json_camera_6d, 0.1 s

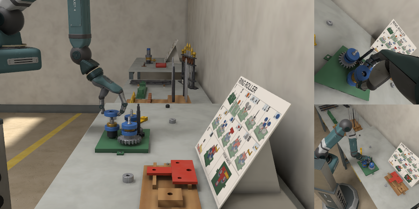R -165 25 1256, -3 97 23, 98 7 -19, 49, tips 15 11 124, 24 75 125, 6 74 125. Base. Camera 437, 1 -97 -23
{"arm": {"position": [-0.165, 0.025, 1.256], "rotation": [0.204, -0.216, 0.955, 0.979, 0.070, -0.193], "gripper": 0.049, "thumb": [0.015, 0.011, 0.124], "index": [0.024, 0.075, 0.125], "middle": [0.006, 0.074, 0.125]}, "base": [0.000, 0.000, 0.000]}

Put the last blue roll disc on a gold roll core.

{"arm": {"position": [-0.165, 0.041, 1.260], "rotation": [0.203, -0.216, 0.955, 0.979, 0.069, -0.193], "gripper": 0.034, "thumb": [0.016, 0.028, 0.122], "index": [0.023, 0.066, 0.123], "middle": [0.006, 0.066, 0.123]}, "base": [0.000, 0.000, 0.000]}
